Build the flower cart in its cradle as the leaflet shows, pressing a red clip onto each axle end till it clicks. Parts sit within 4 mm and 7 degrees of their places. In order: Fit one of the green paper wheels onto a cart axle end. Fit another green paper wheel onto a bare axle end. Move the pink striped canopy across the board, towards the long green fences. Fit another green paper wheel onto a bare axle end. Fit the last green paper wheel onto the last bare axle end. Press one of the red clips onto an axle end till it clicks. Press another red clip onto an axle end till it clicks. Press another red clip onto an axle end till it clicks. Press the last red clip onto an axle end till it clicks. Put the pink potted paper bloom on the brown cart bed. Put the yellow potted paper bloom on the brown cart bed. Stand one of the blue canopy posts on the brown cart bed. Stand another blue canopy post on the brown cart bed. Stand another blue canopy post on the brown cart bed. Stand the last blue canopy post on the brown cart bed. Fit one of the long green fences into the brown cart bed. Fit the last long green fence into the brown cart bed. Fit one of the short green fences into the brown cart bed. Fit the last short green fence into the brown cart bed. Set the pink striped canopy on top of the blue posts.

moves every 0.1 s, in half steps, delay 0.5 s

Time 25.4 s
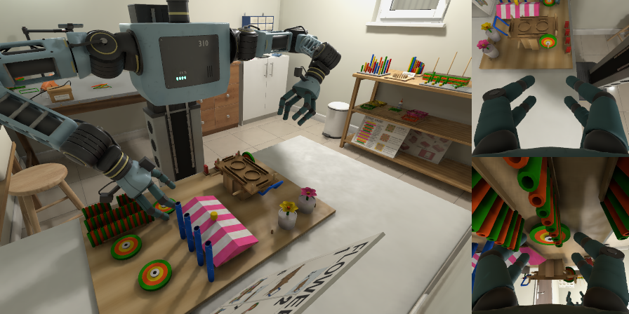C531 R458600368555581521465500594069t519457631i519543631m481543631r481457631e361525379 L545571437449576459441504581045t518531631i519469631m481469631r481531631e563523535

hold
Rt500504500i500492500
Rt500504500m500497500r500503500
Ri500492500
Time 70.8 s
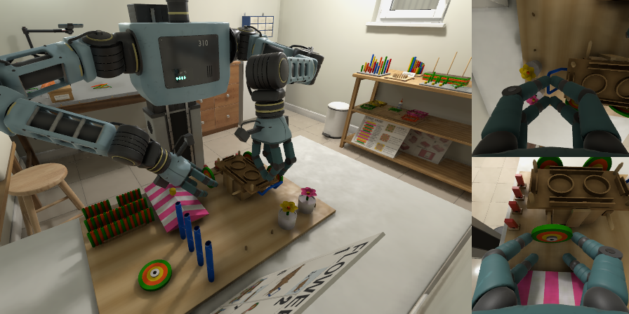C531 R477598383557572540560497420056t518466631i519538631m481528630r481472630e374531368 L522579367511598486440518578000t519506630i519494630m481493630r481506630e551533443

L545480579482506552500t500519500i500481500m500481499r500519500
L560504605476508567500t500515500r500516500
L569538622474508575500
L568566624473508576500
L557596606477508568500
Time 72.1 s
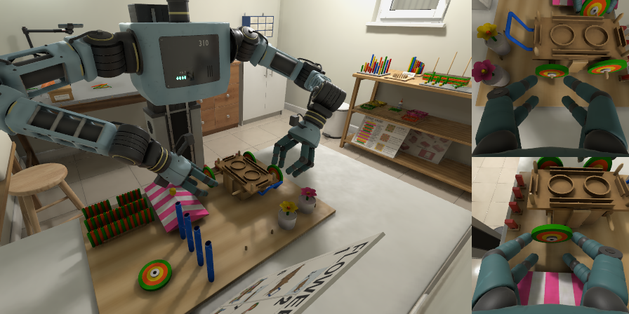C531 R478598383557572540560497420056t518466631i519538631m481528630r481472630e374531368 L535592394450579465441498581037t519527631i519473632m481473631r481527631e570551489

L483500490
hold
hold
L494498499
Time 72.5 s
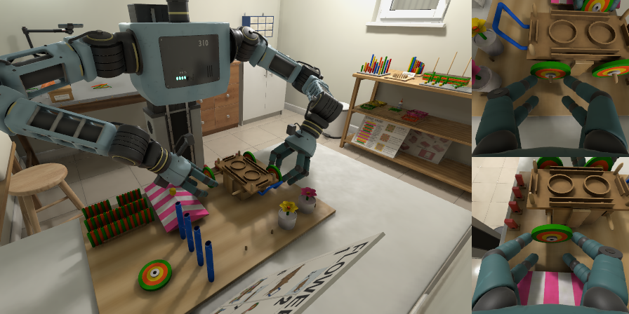C531 R478598383557572540560497420056t518466631i519538631m481528630r481472630e374531368 L532598393446576465442497581038t519527631i519473632m481473631r481527631e568554489

hold
Li500500499
Lt501501500
L499498502
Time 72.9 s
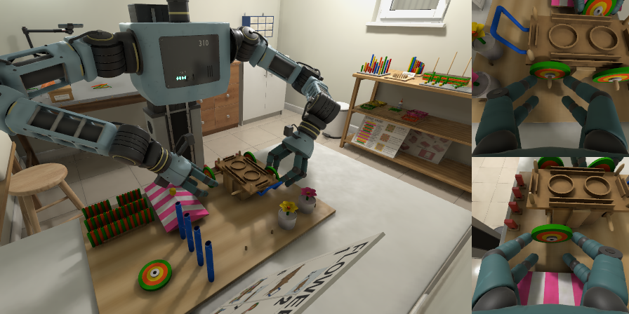C531 R478598383557572540560497420056t518466631i519538631m481528630r481472630e375531368 L530598391446576464442497581038t518526631i519473631m481473631r481527631e568555487

L512498511i500501500
L522494526t500502500
L520488553t500501500
L506482575497500498500
L480484588495500497500t500499500
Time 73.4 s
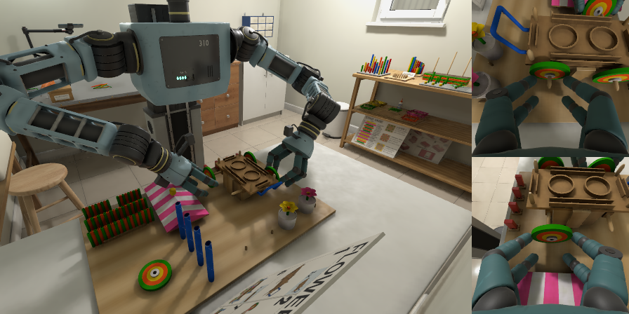C531 R478598383557572540560497420056t518466631i519538631m481528630r481472630e375531368 L530598391446577465442497581038t518526631i519472631m481473631r481527631e568555487

L457490591491502495500
L442498586491502495500
L436506576493502496500
L438512552
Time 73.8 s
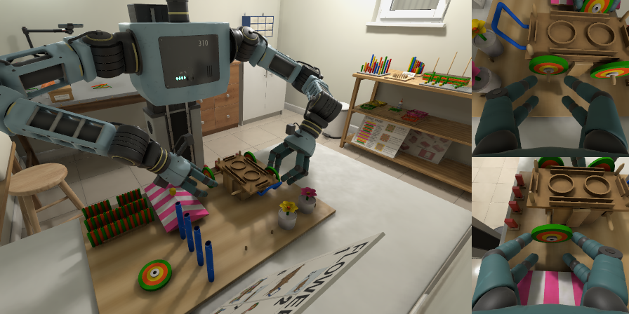C531 R477598383557572540560497420056t518466631i519538631m481528630r481472630e374531368 L532597393446577465442497581038t519528631i519473631m481473631r481527631e569554490

L443514527498502499500
L453510505
L463506493
L474502490
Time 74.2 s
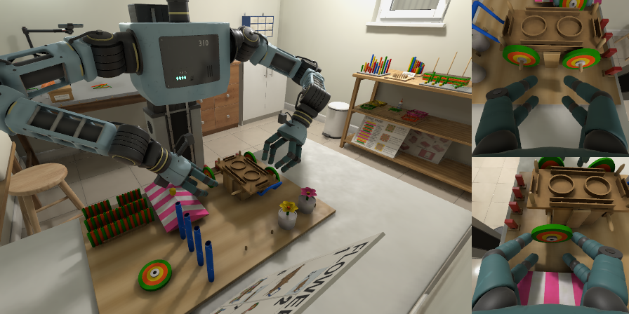C531 R478598383557572540560497420056t518466631i519538631m481528630r481472630e374531368 L528595407448576461442502581037t519527631i519473631m481473631r481527631e570550503

L480500491
hold
hold
hold
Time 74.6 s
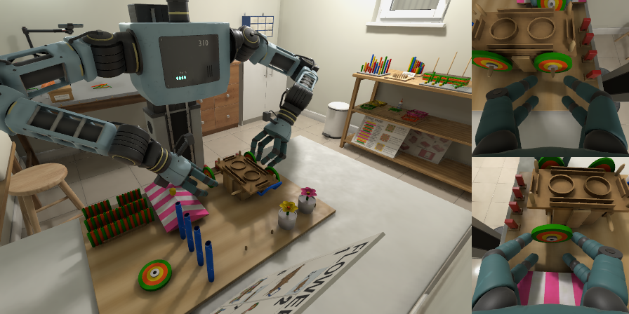C531 R478598383557572540560497420056t518466631i519538631m481528630r481472630e375531367 L520597413449576460442504581037t519527631i519473631m481473631r481527631e569549508

R498500503 L510488510i500499500
R499500506501502498500 L521474519502498501500
R498500508501504498500 L525448528510486506500
R500500509501504498500 L519432531520472514500
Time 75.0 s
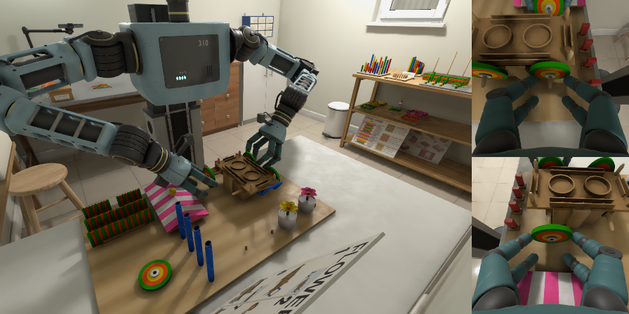C531 R478598383557572540560497420056t518466631i519538631m481528630r481472630e375531368 L516598411449576461442504582037t519527631i519473631m481473631r481527631e569551505

R500500509501504498500 L505440531535450523500
R500500509501504498500 L490462529547430531500
R501500507 L481480526555418536500
R501500507 L476490526558412540500
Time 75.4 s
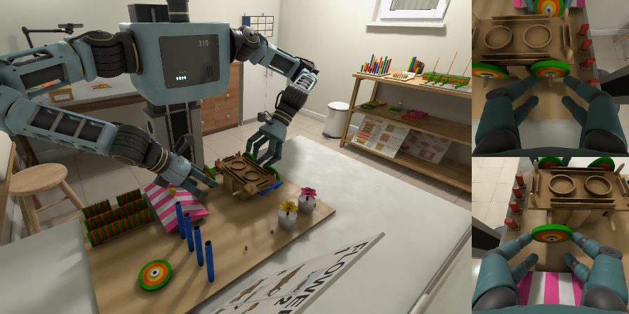C531 R478598383557572540560497420056t518466631i519538631m481528630r481472630e374531368 L517597412449576460442504582038t519527631i519473631m481473631r481527631e569550507

R503500506 L473492524560408541500
R503500506 L474492522560408541500
R506498506 L473490519558406540500
R506498506 L472490516558406540500
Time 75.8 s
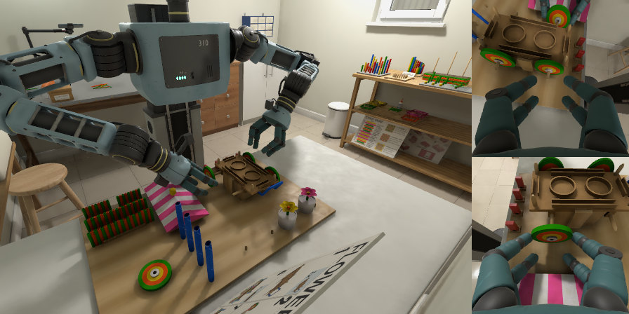C531 R478598385559571539558497418056t518466631i519538631m481528630r481472630e374531368 L519588417450577461427486567038t519527631i519473631m481473631r481527631e570545511

R506498506 L474490513558406540500
R505500507 L475490511556406539500
R505500507 L477488508556404539500
R507500508 L478488506554404538500
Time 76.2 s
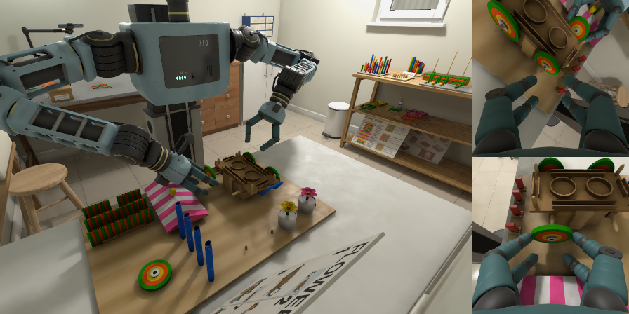C531 R478598385559571538557497418056t518466631i519538631m481528630r481472630e374532368 L516586420452579462412459525038t519527631i519473631m481473631r481527631e570544512

R508498507 L480488502554404538500e504508481
R508498507 L483490502554404538500
R508498507 L484492500553402540500
R508500507 L488494498553402540500
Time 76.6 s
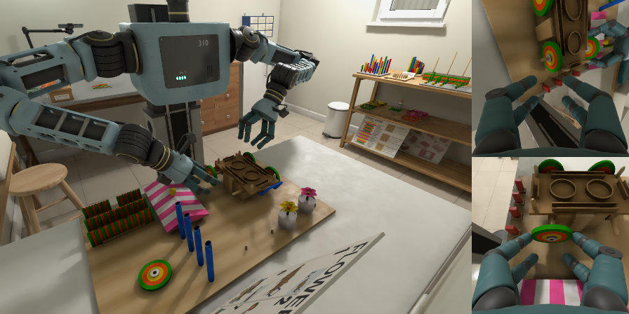C531 R479598386559571539557497418056t518466631i519538631m481528630r481472630e375532367 L512585422454581463429441460038t519527631i519473631m481473631r481527631e570545511

R507500508 L490494497553402537500
R507500508 L492496498551404536500
R508498509 L496496500544414532500
R509498508 L497498501536428525500
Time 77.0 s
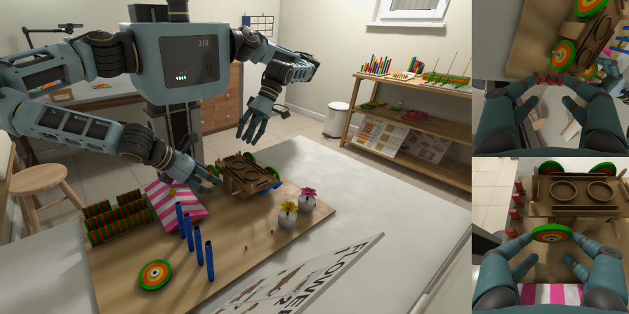C531 R480598387559571539557497418056t518466631i519538631m481528630r481472630e376532367 L509583423456582464473449418038t519527631i519473631m481473631r481527631e570546509

L499498502524452518500
hold
hold
hold
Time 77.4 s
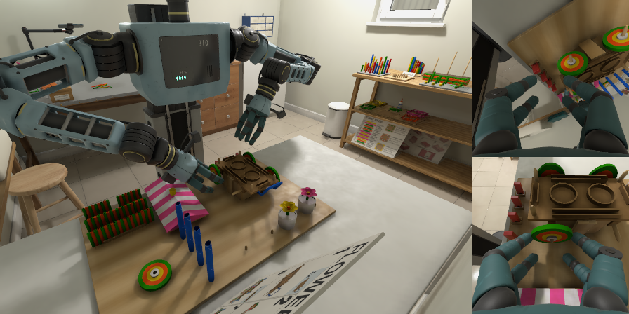C531 R481598388559571539557497418056t518466631i519538631m481528630r481472630e377533366 L507582422458583465521471407038t519527631i519473631m481473631r481527631e570548505

hold
hold
hold
hold
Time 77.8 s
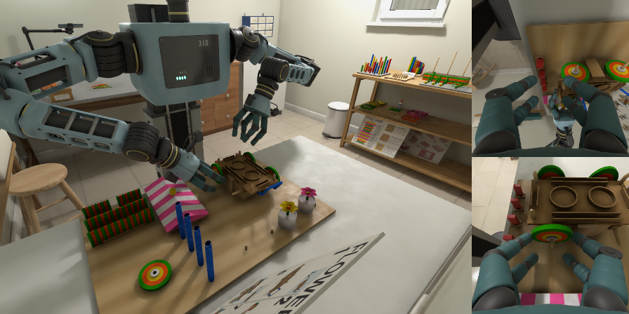C531 R483598388559571539557497418056t518466631i519538631m481528630r481472630e378533366 L507582422459584465557494418038t519527631i519473631m481473631r481527631e570550504

L497500501
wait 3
Rt500503500i499495500
Rt500501500i500498500
Rt500499500i500501500m500501500r500499500
Rt500497500i500503500m500504500r500496500
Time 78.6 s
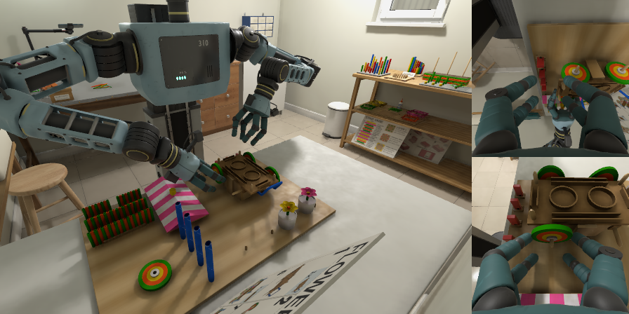C531 R483598388559571539557497418056t518466631i519538631m481528630r481472630e378533366 L507582422459584465558495419038t519527631i519473631m481473631r481527631e570550504

Rt500495500i500505500m500506500r500494500
Rt500493500i500507500m500511501r500489501
Rt500496500i500503500
Ri500498500m500507501r500493501
Ri500496500r500496500
R495500497
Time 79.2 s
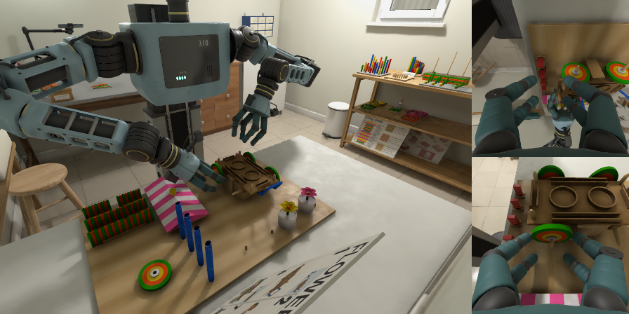C531 R483598388559571539557497418060t518464631i519540631m481530630r481471630e378533366 L507582422459584465558495419038t519527631i519473631m481473631r481527631e570550504

R491498492
R487498490m500501500
R487498490
hold
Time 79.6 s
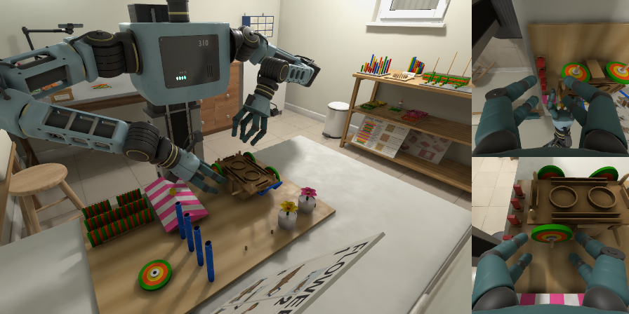C531 R483598388559571539557497418068t518459631i519543631m481539631r481461631e378533366 L507582422459584465558495419038t519527631i519473631m481473631r481527631e570550504

hold
hold
hold
Rt500505500i500495500m500495500r500505500
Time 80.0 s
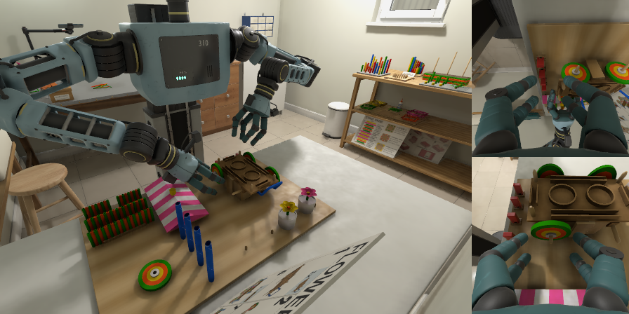C531 R481598387559571539557497418065t518459631i519541631m481540631r481460631e377533366 L507582422459584465558495419038t519527631i519473631m481473631r481527631e570550504

hold
Rt500505500i500495500m500495500r500505500
R499500502t500505500i500495500m500495500r500505500
Rt500505500i500495500m500495500r500505500
Rt500501500i500499500m500499500r500501500
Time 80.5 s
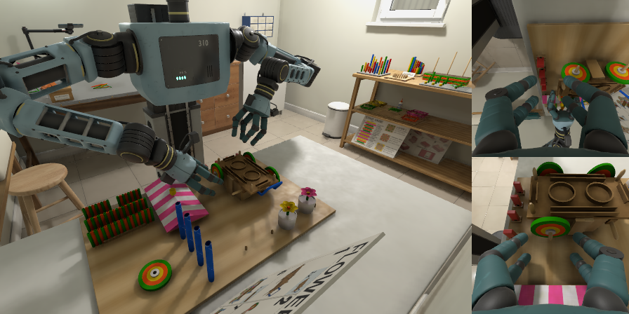C531 R481598387559571539557497418065t518460631i519541631m481540631r481460631e376532367 L507582422459584465558495419038t519527631i519473631m481473631r481527631e570550504

Rt500504499i500493499m500493499r500507499
Rt500501500i500499500m500499500r500501500
Rt500505499i500493499m500493499r500507499
R502498504t500500501i500500501m500501500r500499500
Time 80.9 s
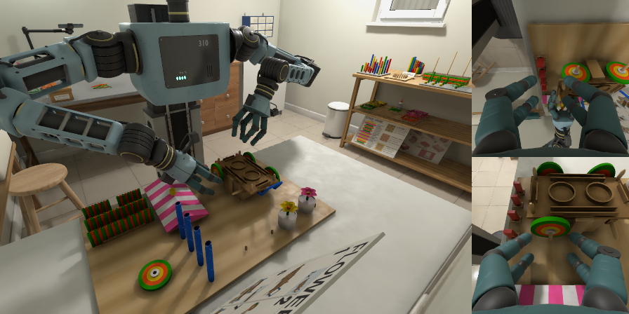C531 R481598387559571539557497418053t518466631i519535631m481535631r481465631e376532367 L507582422459584465558495419038t519527631i519473631m481473631r481527631e570550504

R508498507
R512498511r500498501
R512500511i500501500
R508500509
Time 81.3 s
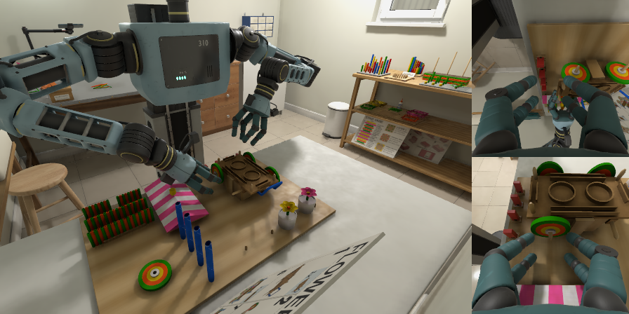C531 R481598387559571539557497418046t518469631i519531631m481530631r481469631e376532367 L507582422459584465558495419038t519527631i519473631m481473631r481527631e570550504

hold
hold
hold
hold
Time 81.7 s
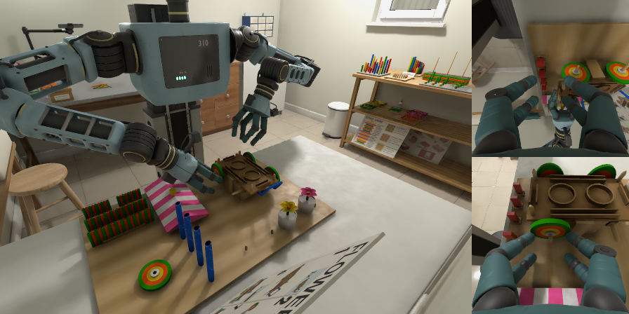C531 R482598387559571539557497418045t518469631i519531632m481531631r481469631e377533366 L507582422459584465558495419038t519527631i519473631m481473631r481527631e570550504

hold
R501498503
R502498504
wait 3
R488490493t500494500i500506500m500506501r500494500
R475478483502502501500t501485499i500515499m500512500r500488500
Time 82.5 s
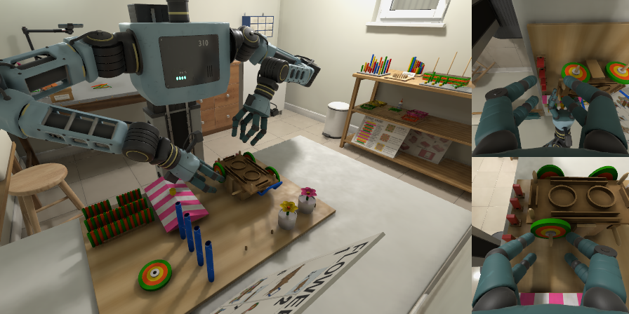C531 R483598388559571539557497418046t518469631i519531631m481531631r481469631e378533366 L507582422459584465558495419038t519527631i519473631m481473631r481527631e570550504

R467448477507512504500i500515499
R466424476516526509500t500493500i500509500
R470424476530548517500i500502500
R474438476543568525500
R478456474555582529500t500501500
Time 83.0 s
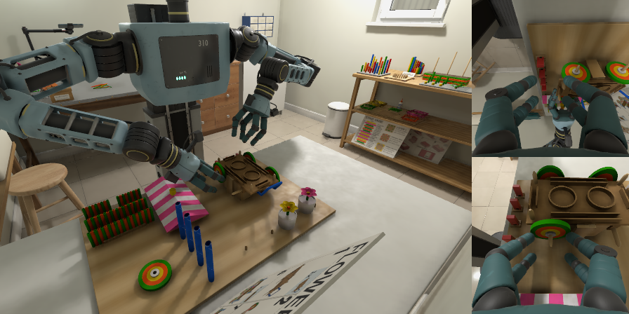C531 R483598388559571539557497418047t518468631i519531631m481532631r481468631e378533366 L507582422459584465558495419038t519527631i519473631m481473631r481527631e570550504

R482464471559590529500
R483466469562592528500
R485466466563594527500
R487466463564594525500
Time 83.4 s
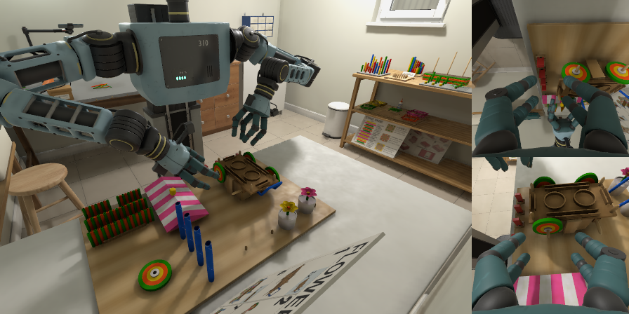C531 R478589384561570536548504412072t519456631i519544631m481542631r481458631e371529370 L507582422459584465558495419038t519527631i519473631m481473631r481527631e570550504

R489466459563594522500
R490468453565594519500
R490468448566594517500
R491470444566594513500
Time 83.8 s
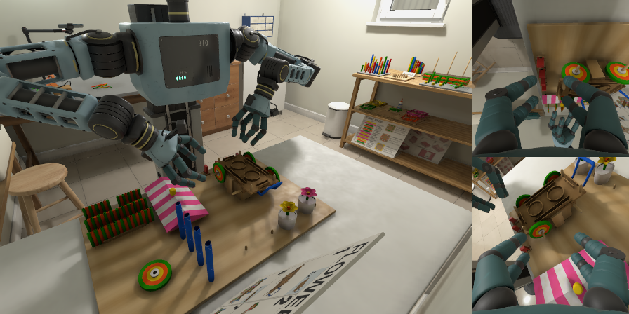C531 R475582379565571529502536407070t519457631i519544631m481543631r481457631e365526374 L507582422459584465558495419038t519527631i519473631m481473631r481527631e570550504

R491470439567594511500
R492472433567594508500
R491474428569592505500
R492478422570592503500
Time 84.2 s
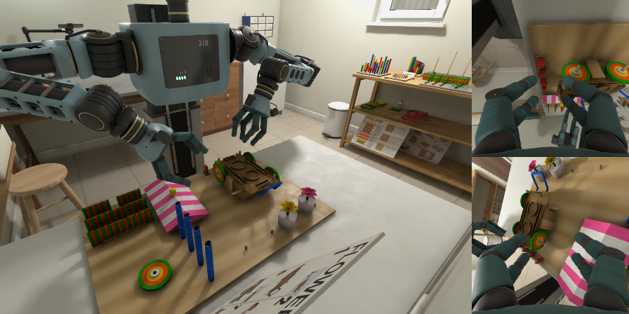C531 R473577373568571519455561435070t519457631i519543631m481543631r481457631e362525378 L507582422459584465558495419038t519527631i519473631m481473631r481527631e570550504

R490482416572592499500
R489488411571592497500
R486494407570592494500
R484504403571592492500
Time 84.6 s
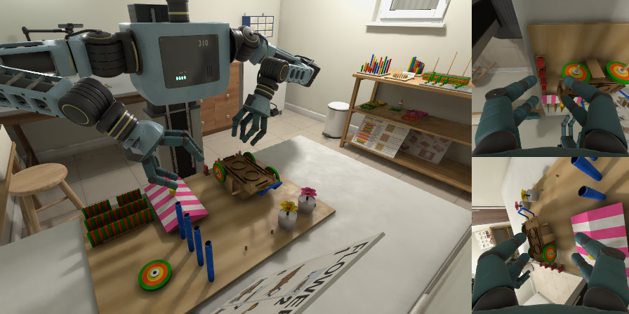C531 R472573365570570511432571481070t519457631i519543631m481543631r481457631e360524380 L507582422459584465558495419038t519527631i519473631m481473631r481527631e570550504

R480512401570590490500
R479528400571590488500
R478548402571588485500
R478578414567584483500
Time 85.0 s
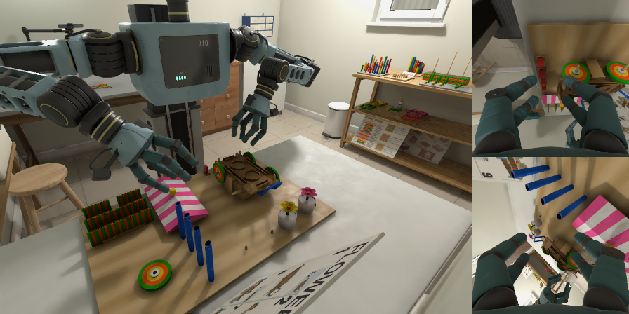C531 R471570352572569502436565541070t519457631i519543631m481543631r481457631e360523379 L507582422459584465558495419038t519527631i519473631m481473631r481527631e570550504

R480600426560576484500
R486604453544556488500e523516476
R490592473527536493500e521514480
R494564490e515508486
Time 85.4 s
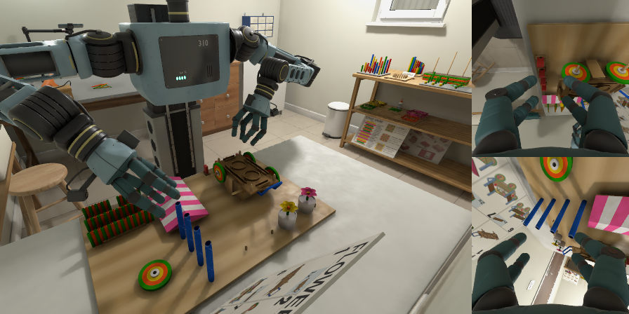C531 R468571335574567492476538589070t519457631i519543631m481543631r481457631e362524378 L507582422459584465558495419038t519527631i519473631m481473631r481527631e570550504

R497538498
hold
hold
hold
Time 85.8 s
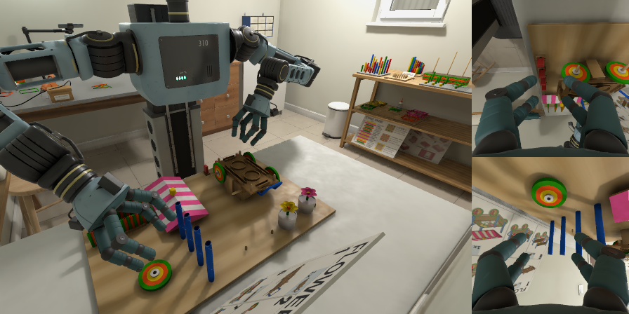C531 R466582323575565484513509599070t519457631i519543631m481543631r481457631e365527375 L507582422459584465558495419038t519527631i519473631m481473631r481527631e570550504

hold
hold
hold
hold
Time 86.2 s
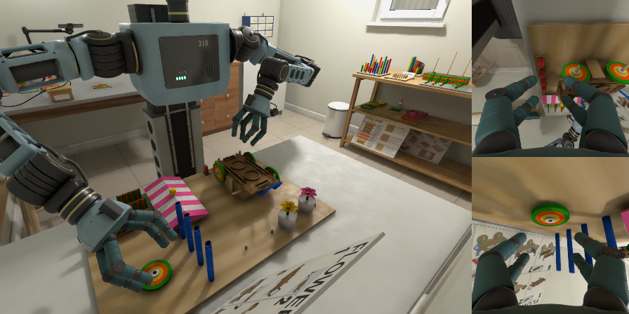C531 R465592320574564482524500597070t519457631i519543631m481543631r481457631e367528373 L507582422459584465558495419038t519527631i519473631m481473631r481527631e570550504

R500498504
hold
hold
R501498503
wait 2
R499518502
R499536502
R499544502
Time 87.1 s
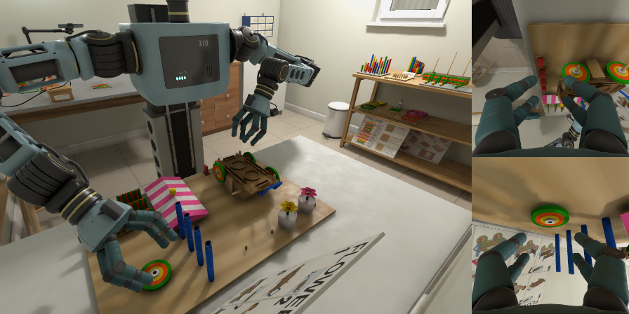C531 R465593321574564481524500597070t519457631i519543631m481543631r481457631e367528373 L507582422459584465558495419038t519527631i519473631m481473631r481527631e570550504

R500538500
R499524502
hold
hold
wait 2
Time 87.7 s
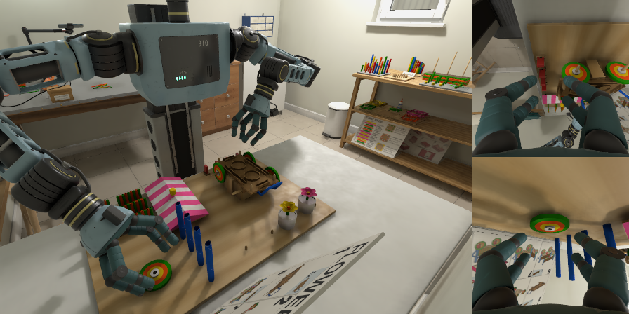C531 R465597321574564482524500597070t519457631i519543631m481543631r481457631e368529372 L507582422459584465558495419038t519527631i519473631m481473631r481527631e570550504

hold
hold
hold
Rt500509500i500490500m500490500r500509500
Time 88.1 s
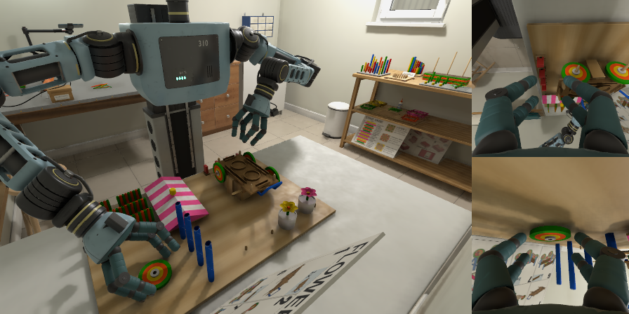C531 R465600321574564481524500597070t519457631i519543631m481543631r481457631e369530372 L507582422459584465558495419038t519527631i519473631m481473631r481527631e570550504

Rt500502500i500496500m500496500r500503500
Rt500504500i500494500m500494500r500505500
Rt500504500i500494500m500494500r500505500
hold
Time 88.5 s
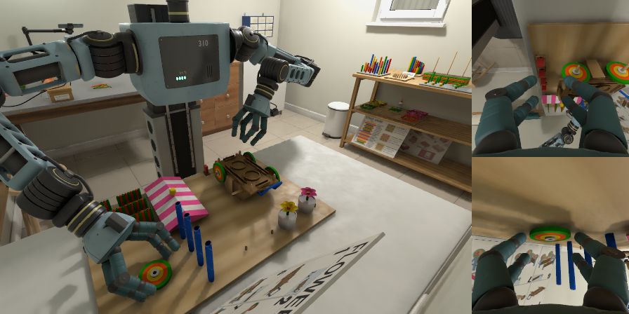C531 R465600321574564481524500597070t519457631i519543631m481543631r481457631e369530372 L507582422459584465558495419038t519527631i519473631m481473631r481527631e570550504

Ri500494500r500505500
R502492501t500505500i500494500m500496500r500505500
R502478501i500493499r500504499
R501454503497498501500t500505499m500497499
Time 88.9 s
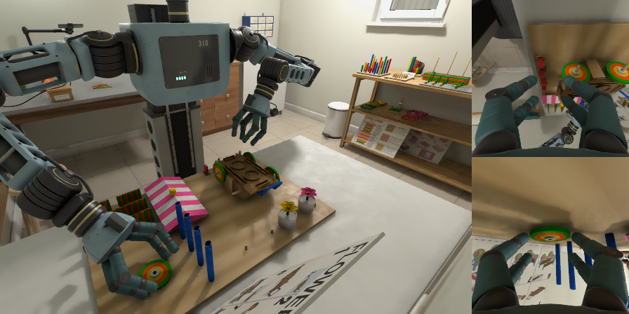C531 R465600321574564481524500597062t518461631i519539631m481537631r481462631e369530372 L507582422459584465558495419038t519527631i519473631m481473631r481527631e570550504

R503422506492490502500r500502499
R505396515480478507500
R515380527464458511500
R519378539450442515500
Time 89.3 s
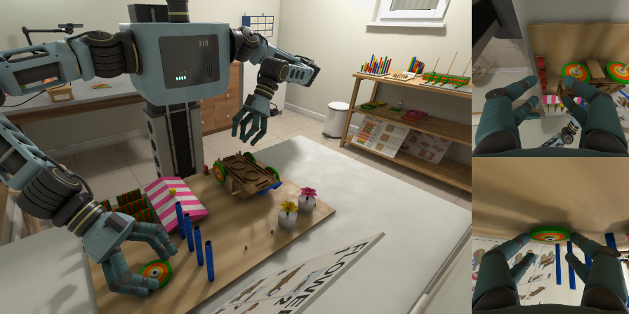C531 R465599321574564482524500597057t518463631i519536631m481532631r481468631e369530372 L507582422459584465558495419038t519527631i519473631m481473631r481527631e570550504

R525392549439428518500
R528410555435422518500
R529430558433418517500
R528444560432416514500
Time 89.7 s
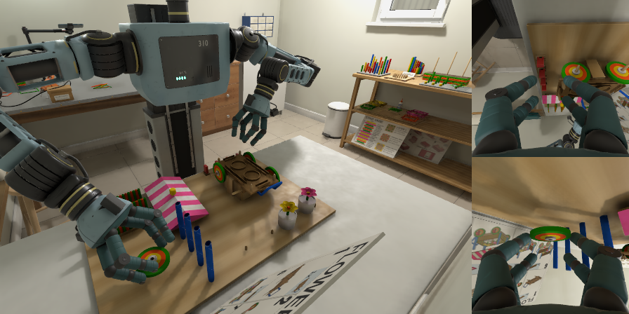C531 R465590321574565482520503598056t518464631i519536631m481529630r481470630e366527373 L507582422459584465558495419038t519527631i519473631m481473631r481527631e570550504

R526458559433416512500
R524468560434416511500
R523476557435416509500
R523482557436416507500
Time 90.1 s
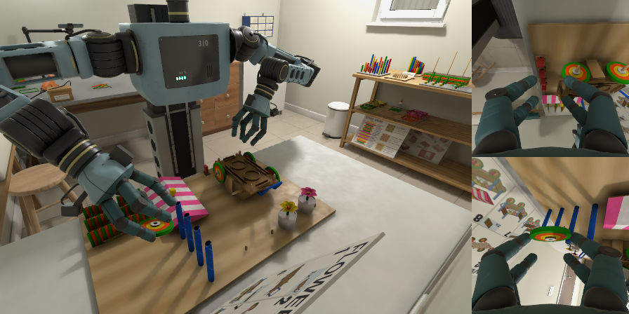C531 R469572329573567488482536592056t518464631i519536631m481529630r481470630e364525375 L507582422459584465558495419038t519527631i519473631m481473631r481527631e570550504

R523486552435414505500
R521492551436414503500
R521496549437414501500
R522500547436414498500e517498482
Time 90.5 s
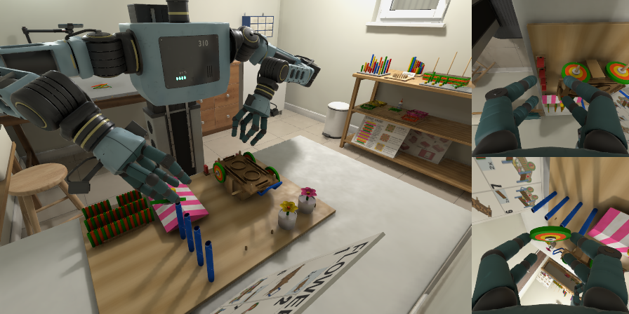C531 R473566337572570496444560557056t518464631i519536631m481529630r481470630e365524375 L507582422459584465558495419038t519527631i519473631m481473631r481527631e570550504

R521504544437412497500e523498481
R522508542438412495500e525498480
R524512539439412493500e525500480
R525516537440412491500
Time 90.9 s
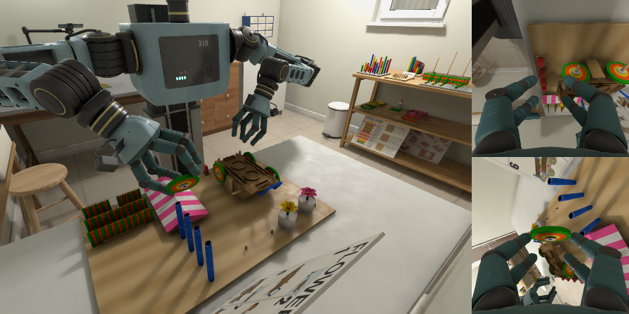C531 R476564346569572504428569504056t518464631i519536631m481529630r481470630e367524373 L507582422459584465558495419038t519527631i519473631m481473631r481527631e570550504

R526522535441412490500
R527526534442410488500
R529530530442410485500
R530536529443410483500
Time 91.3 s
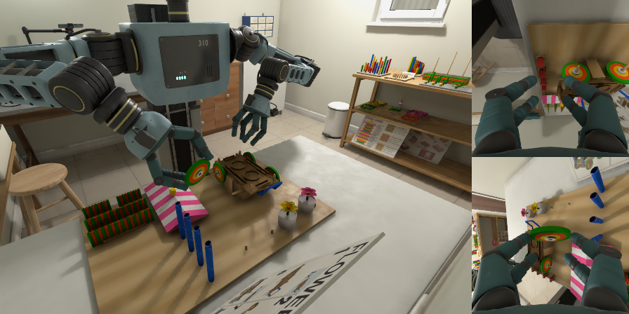C531 R479565352567574511440562450056t518464631i519536631m481529630r481470630e370524370 L507582422459584465558495419038t519527631i519473631m481473631r481527631e570550504

R531544527444410482500
R531556527445410480500
R531572522446412478500
R529586519453418478500e548532481
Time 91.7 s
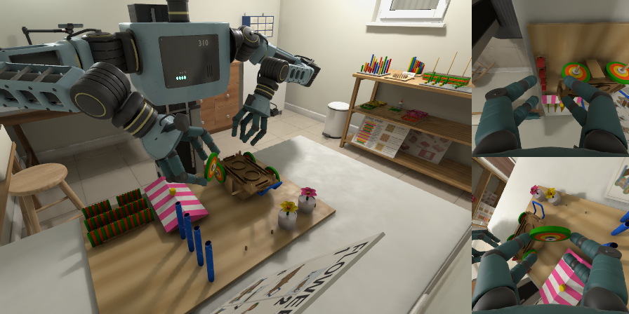C531 R484568358563575519476542413056t518464631i519536631m481529630r481470630e374524367 L507582422459584465558495419038t519527631i519473631m481473631r481527631e570550504

R523596513464436482500e541528484
R514594508475458488500e534526489
R506582506485478494500e524528495
R501562503e512526500
